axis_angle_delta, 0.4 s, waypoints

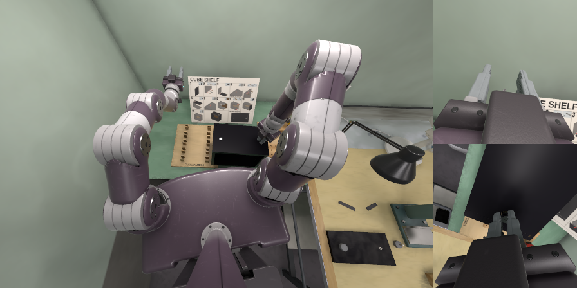R 302 -293 1047, 2 4 -100, 90 43 4, 13. L 728 69 1154, 98 -22 2, -21 -98 -5, 48. Base. Camera 3 -12 1753, 41 -7 -91, -18 -98 0

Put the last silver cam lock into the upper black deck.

right position: -0.1 -0.1 -0.7; gripper: 0.0
left position: 0.0 0.0 0.0
base: 0.0 0.0 0.0
